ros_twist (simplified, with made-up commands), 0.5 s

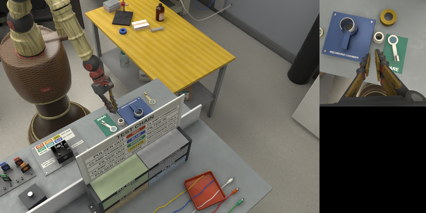R 582 296 52, 38 18 -91, 44 -90 1, 14. Base. Camera 1528 52 1261, -55 30 -78, 44 90 4

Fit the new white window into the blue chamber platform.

twist: {linear: {x: 0.015, y: -0.039, z: 0.002}, angular: {x: 0.00, y: 0.00, z: 0.04}}
gripper: {position: 0.014}
cmd_vel: {linear: {x: 0.000, y: 0.000}, angular: {z: 0.000}}
